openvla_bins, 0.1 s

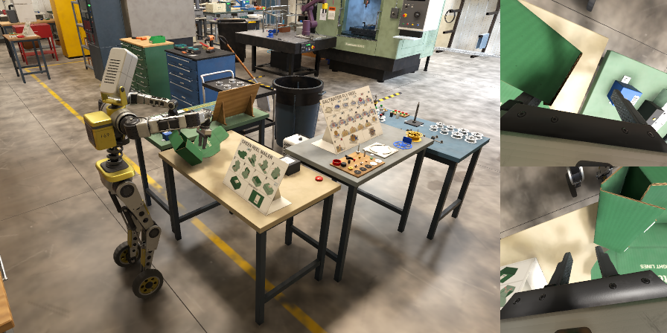R -304 -132 2200, -17 91 37, -56 -40 73, 44. L -545 -242 2473, -8 87 48, -72 -38 58, 110. Base. Camera 1120, 0 -88 -48

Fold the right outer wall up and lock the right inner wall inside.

128 128 128 128 128 128 101 112 119 141 134 121 122 255 128 128 128
